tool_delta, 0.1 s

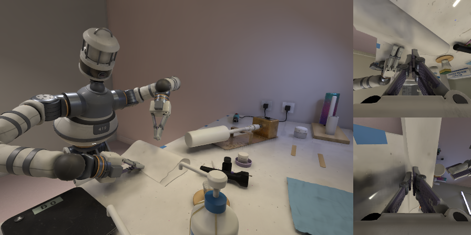R -144 319 547, 56 42 72, 29 -91 30, 1. L -75 224 620, -7 82 -57, 99 0 -11, 0. Camera 337, 0 23 97, 100 -1 0

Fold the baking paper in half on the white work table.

R500500500500500500499 L500499502500500500500
